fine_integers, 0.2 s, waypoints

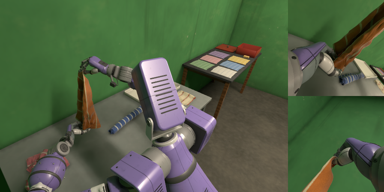R 595 37 1321, 76 42 -50, 44 24 87, 0, tips 15 39 125, 21 50 126, 4 49 125, -12 47 122. L 553 96 1008, -2 -94 -34, -100 2 0, 40, tips 15 -18 125, 21 -73 126, 4 -74 125, -12 -74 121. Base. Camera -134 419 1702, 53 -64 -56, -75 -67 5
59540,3687,132059,12007,20237,11753,0,1519,3940,12536,2140,5035,12567,398,4896,12518,-1223,4667,12193,55283,9620,100821,14386,-14748,10134,4007,1510,-1843,12459,2111,-7307,12566,374,-7392,12530,-1228,-7441,12148,0,0,0

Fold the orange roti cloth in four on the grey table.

59513,3611,131998,12022,20294,11689,0,1883,7580,10710,1846,2927,11585,485,4004,12041,-1223,4661,12194,55275,9617,100822,14321,-14770,10068,2488,1517,-2592,12461,2110,-6349,12569,375,-6580,12529,-1227,-6626,12146,-59,1,0
